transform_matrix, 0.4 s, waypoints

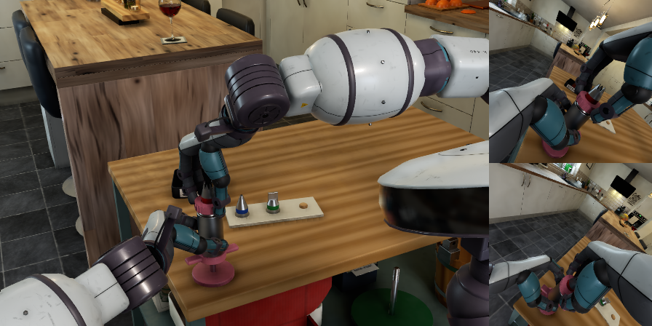R 695 104 163, 0 1 -100, 96 27 0, 46, tips 22 22 154, 30 88 155, 6 88 155. L 695 107 85, 23 -86 -47, -97 -26 0, 39, tips 21 -26 153, 30 -84 154, 5 -85 154. Camera -120 368 647, 83 -34 -44, -39 -92 -3
right matrix: -0.269 0.963 -0.001 0.695 0.963 0.269 0.006 0.104 0.006 0.001 -1.000 0.163; gripper: 0.046; thumb: 0.022 0.022 0.154; index: 0.030 0.088 0.155; middle: 0.006 0.088 0.155
left matrix: 0.121 -0.967 0.225 0.695 -0.450 -0.255 -0.856 0.107 0.885 0.002 -0.466 0.085; gripper: 0.039; thumb: 0.021 -0.026 0.153; index: 0.030 -0.084 0.154; middle: 0.005 -0.085 0.154

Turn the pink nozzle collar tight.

right matrix: 0.025 1.000 -0.004 0.695 1.000 -0.024 0.009 0.104 0.009 -0.005 -1.000 0.163; gripper: 0.028; thumb: 0.022 0.038 0.151; index: 0.030 0.079 0.153; middle: 0.006 0.083 0.153
left matrix: 0.122 -0.967 0.224 0.695 -0.448 -0.255 -0.857 0.107 0.886 0.004 -0.464 0.084; gripper: 0.024; thumb: 0.024 -0.059 0.144; index: 0.029 -0.064 0.148; middle: 0.007 -0.075 0.151
